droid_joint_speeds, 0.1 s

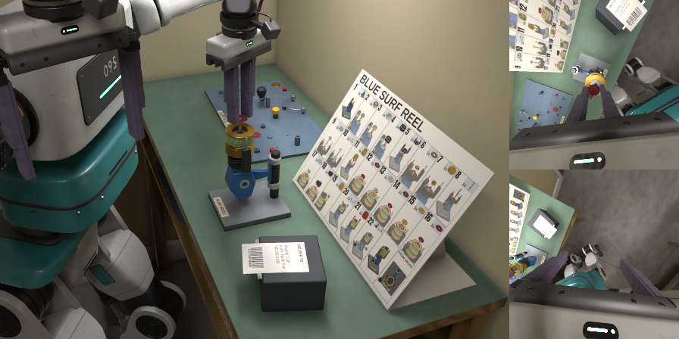R joints 165 61 -111 116 143 -115 99, 243 -279 405, 0 0 -100, -63 -78 0, 128. L joints 102 43 -77 123 110 -103 55, 335 150 233, 0 0 -100, -49 -87 0, 28. Torso joints 318. Base. Camera 552 -786 757, -16 81 -56, 98 20 1

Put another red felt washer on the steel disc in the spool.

[0.00, 0.01, 0.00, 0.00, 0.00, 0.00, 0.00, 0.00, -0.01, -0.06, -0.02, 0.02, -0.02, 0.00, 0.00, 0.85, 0.000, 0.000, 0.000, 0.00]
